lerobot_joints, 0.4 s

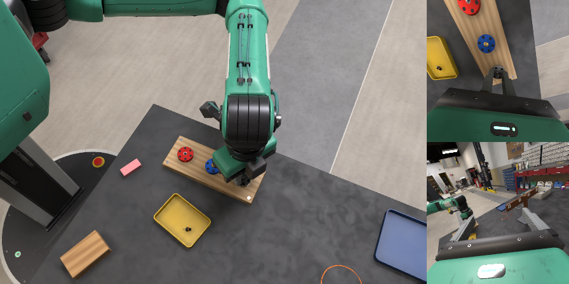R joints 39 40 -9 110 -82 60 -24, 624 -208 282, 46 88 -10, 88 -47 -6, 110. L joints 71 48 -70 112 80 -99 37, 539 226 40, 0 0 -100, 41 91 0, 20. Torso joints 519. Camera 671 -44 701, -30 40 -87, 84 54 -4
{"right_j1.pos": 38.9, "right_j2.pos": 39.6, "right_j3.pos": -9.1, "right_j4.pos": 109.8, "right_j5.pos": -82.4, "right_j6.pos": 59.6, "right_j7.pos": -23.9, "right_grip.pos": 100, "left_j1.pos": 70.8, "left_j2.pos": 48.1, "left_j3.pos": -70.3, "left_j4.pos": 111.6, "left_j5.pos": 80.0, "left_j6.pos": -99.1, "left_j7.pos": 36.6, "left_grip.pos": 18, "t1.pos": 519.4}

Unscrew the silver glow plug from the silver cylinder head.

{"right_j1.pos": 38.9, "right_j2.pos": 39.6, "right_j3.pos": -9.2, "right_j4.pos": 109.8, "right_j5.pos": -82.4, "right_j6.pos": 59.6, "right_j7.pos": -23.9, "right_grip.pos": 100, "left_j1.pos": 72.9, "left_j2.pos": 48.5, "left_j3.pos": -73.1, "left_j4.pos": 111.7, "left_j5.pos": 80.7, "left_j6.pos": -97.7, "left_j7.pos": -14.3, "left_grip.pos": 18, "t1.pos": 519.4}
